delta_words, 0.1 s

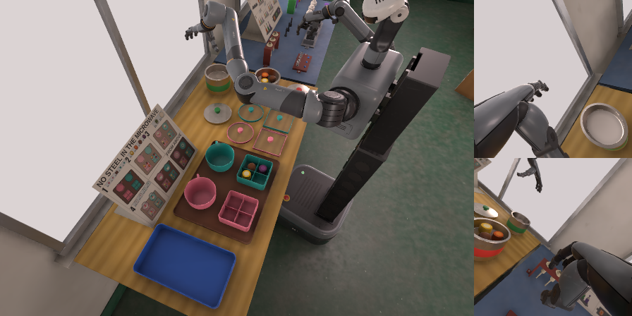R 359 791 1349, -24 97 7, -94 -25 24, 26, tips 17 17 123, 26 76 125, 6 43 74, -13 41 66. L -158 709 1119, 0 100 0, 71 0 -70, 96, tips 17 37 107, 32 -130 106, 6 -131 108, -21 -131 103. Base. Camera 1026, -1 83 56, 100 1 0

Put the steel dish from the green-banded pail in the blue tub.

R up 1 near 1 tipaway 0 open 1t500500500i500500500m500500500r500500500 L near 1 tipaway 0t500500500m500500500r500501500 B503500459
